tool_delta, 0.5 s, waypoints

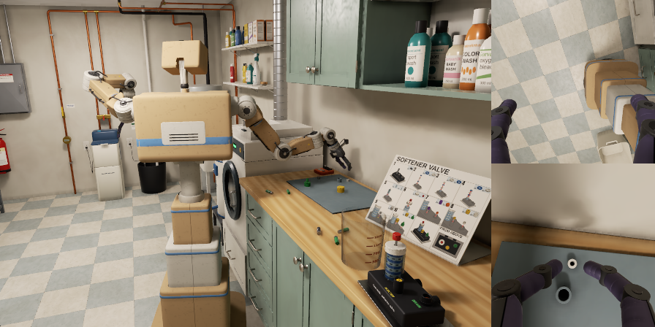R 536 553 1933, 52 83 20, 37 0 -93, 23, tips 0 -20 146, 0 20 147. L -658 366 2062, 0 100 0, 100 0 2, 126, tips 0 75 146, 0 -74 147. Base. Camera 642, -1 26 97, 100 2 0

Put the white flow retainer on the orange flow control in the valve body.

R496500525498498502499t500501500i500500500 L500500500500500500500 B500500500
